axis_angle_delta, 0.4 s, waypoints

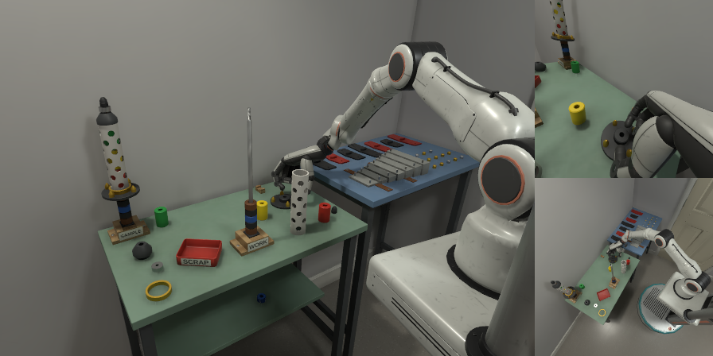R 761 67 759, -22 34 -91, 82 57 1, 25, tips 23 34 157, 24 97 156, 9 62 104, -14 57 92, -30 56 83. Base. Camera -230 553 1330, 84 -34 -42, -38 -93 0

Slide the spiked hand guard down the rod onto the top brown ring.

position: 0.2 0.3 -0.4; gripper: 2.7; thumb: 0.1 -0.1 -0.2; index: 0.0 0.3 0.1; middle: 0.0 0.0 0.3; ring: -0.1 0.0 0.2; little: 0.1 0.0 0.1
base: 0.0 0.0 0.0
